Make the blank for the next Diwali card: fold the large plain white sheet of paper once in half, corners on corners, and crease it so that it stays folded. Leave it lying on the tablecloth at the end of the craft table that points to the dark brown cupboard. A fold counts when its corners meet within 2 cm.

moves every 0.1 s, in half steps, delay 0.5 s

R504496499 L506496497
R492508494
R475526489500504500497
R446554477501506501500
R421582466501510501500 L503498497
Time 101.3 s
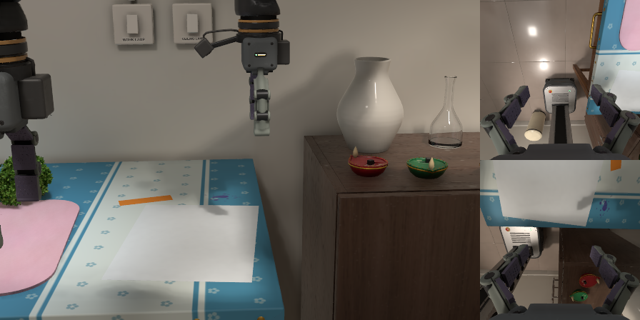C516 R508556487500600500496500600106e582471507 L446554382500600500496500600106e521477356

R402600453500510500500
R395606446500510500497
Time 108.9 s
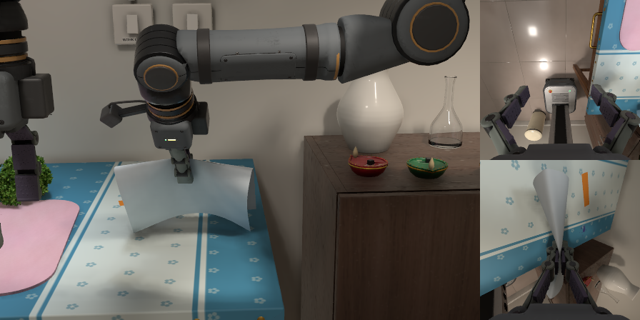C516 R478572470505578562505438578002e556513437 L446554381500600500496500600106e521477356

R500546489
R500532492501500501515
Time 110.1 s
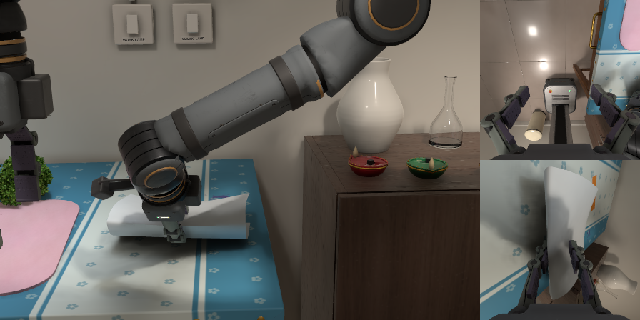C516 R476588466504568573504427568035e543507431 L446554381500600500496500600106e521477356

R499504451453512510500
R499504459453518513507
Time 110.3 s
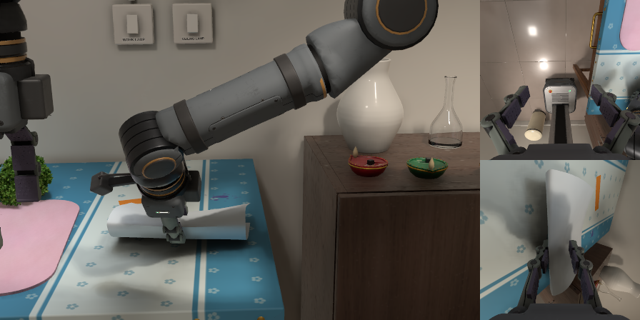C516 R476587464504573568505431573034e545508432 L446554381500600500496500600106e521477356

R500502472456532516500
R501500484460546517513
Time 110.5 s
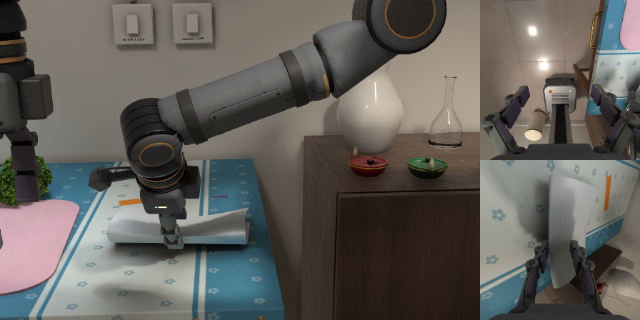C516 R475588460503580560505440580038e548509432 L446554381500600500496500600106e521477356

R503498492465564518500
R501496493467580518516
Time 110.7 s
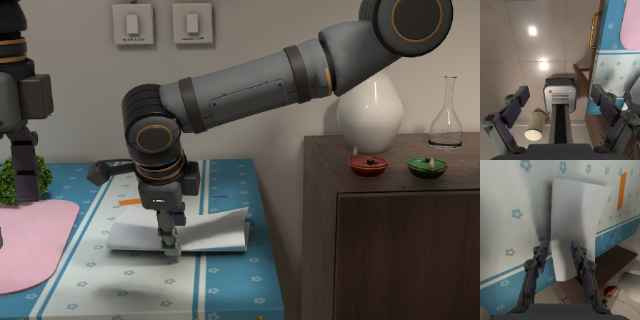C516 R475588455503587549509451587042e550510433 L446554381500600500496500600106e521477356

R503496494472588517500
R501496496477590514517
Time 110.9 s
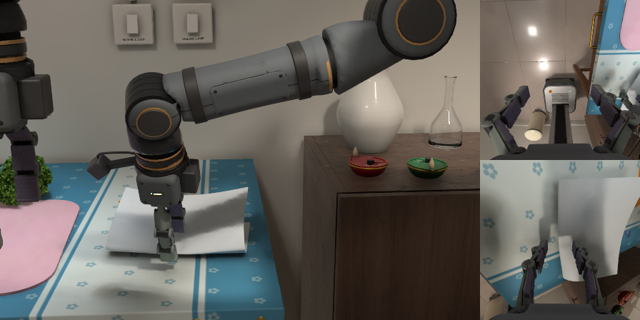C516 R475589451502594533518467593049e552511436 L446554381500600500496500600106e521477356

R503498500482586510500
R503498503484582507519
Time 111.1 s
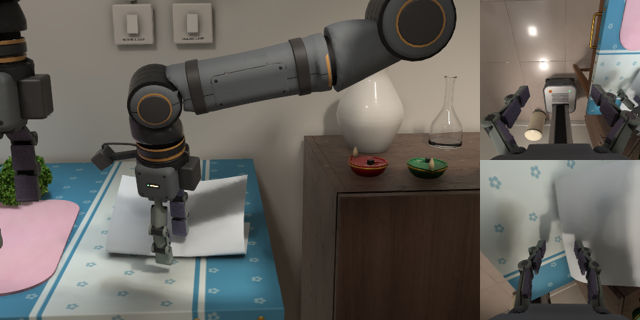C516 R475589451502597523536478591060e553512439 L446554381500600500496500600106e521477356

R503498506489578506500
R503498511490574504515
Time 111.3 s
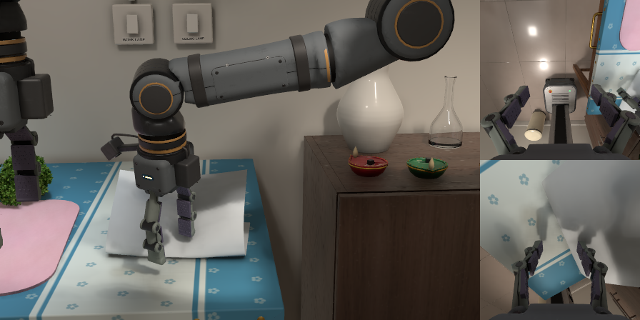C516 R475588450501599514559488580070e554512442 L446554381500600500496500600106e521477356

R503500511493568501500
R503500511493562501507
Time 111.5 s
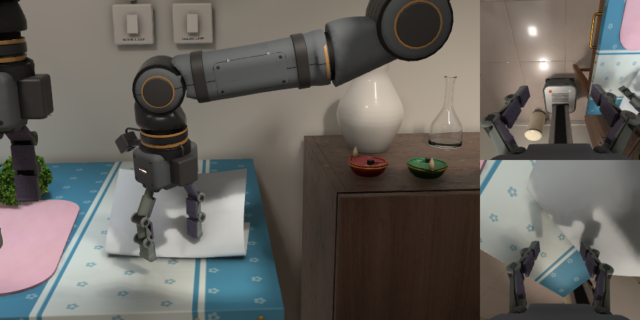C516 R475588450501600509574493567080e554512444 L446554381500600500496500600106e521477356

R503502508496552501500
R501502507499540501500
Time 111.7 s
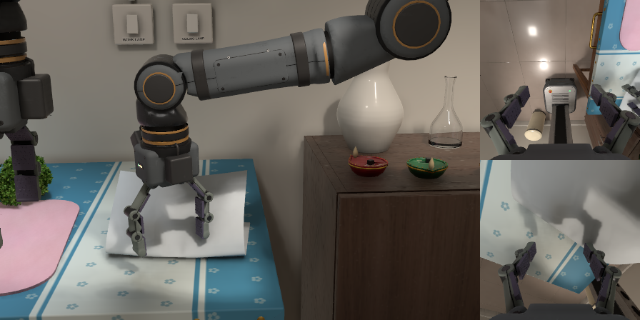C516 R475589450500600505588497547092e554512446 L446554381500600500496500600106e521477356

R503502503500526500500
hold
